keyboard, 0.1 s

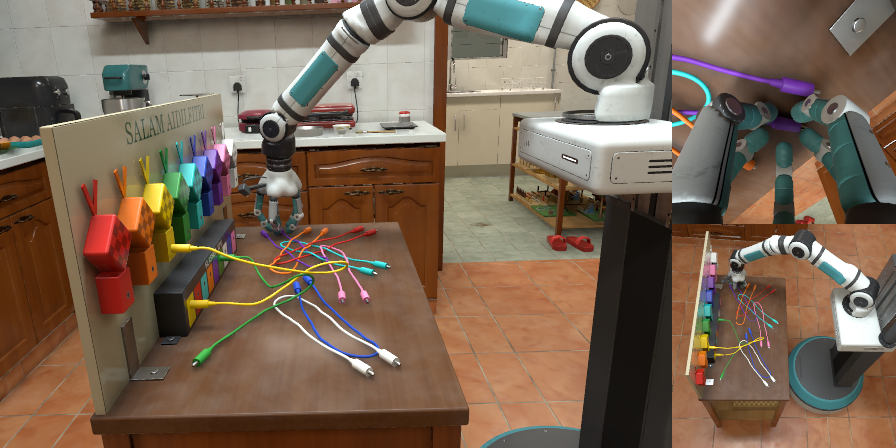R -149 361 1222, -5 99 14, 23 -13 96, 32, tips 0 -24 146, 23 -7 146, 14 20 147, -14 20 147, -23 -7 146. Base. Camera 1184, -1 28 96, 100 4 0

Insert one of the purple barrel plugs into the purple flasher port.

> f2 k1 l1 x1
